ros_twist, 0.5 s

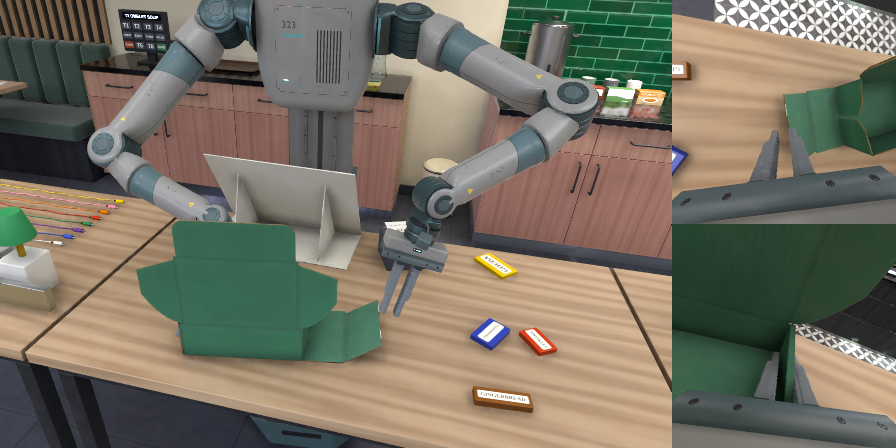R 617 -186 32, 80 -2 -60, 7 -99 14, 18. L 536 239 85, 17 -24 -96, 5 -97 25, 19. Base. Camera 1335 182 724, -87 -8 -48, -11 99 4

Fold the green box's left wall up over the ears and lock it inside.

right_twist: {linear: {x: 0.000, y: 0.000, z: 0.000}, angular: {x: 0.00, y: 0.00, z: 0.00}}
right_gripper: {position: 0.015}
left_twist: {linear: {x: 0.001, y: 0.005, z: -0.004}, angular: {x: 0.00, y: 0.00, z: 0.00}}
left_gripper: {position: 0.019}
cmd_vel: {linear: {x: 0.000, y: 0.000}, angular: {z: 0.000}}
